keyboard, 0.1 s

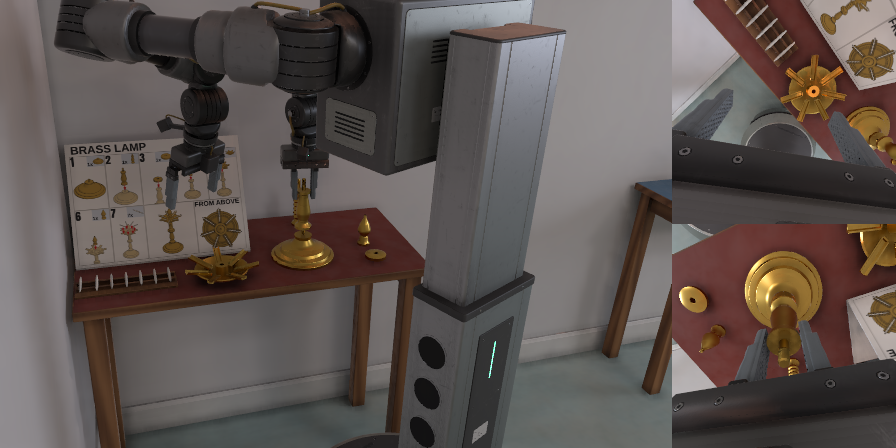R -54 625 1514, 0 100 1, -98 0 -21, 34. L -284 553 1315, -19 97 15, 57 -1 82, 110. Base. Camera 1496, 2 42 91, 100 -4 0

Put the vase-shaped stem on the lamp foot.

R> x34
